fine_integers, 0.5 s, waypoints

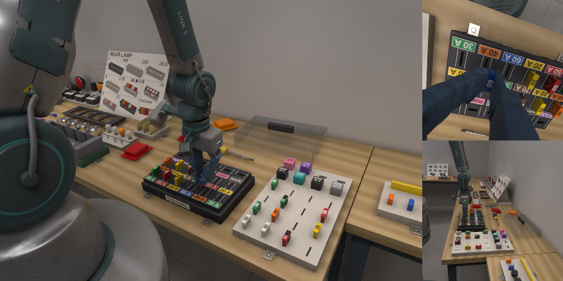R 389 -115 63, 2 5 -100, 37 93 5, 7. Base. Camera -175 -318 504, 84 24 -49, 23 -97 -9
38943,-11541,6264,5898,30731,777,744,0,0,0

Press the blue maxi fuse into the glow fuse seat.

39419,-8016,5350,5905,30732,801,43,2,4,2
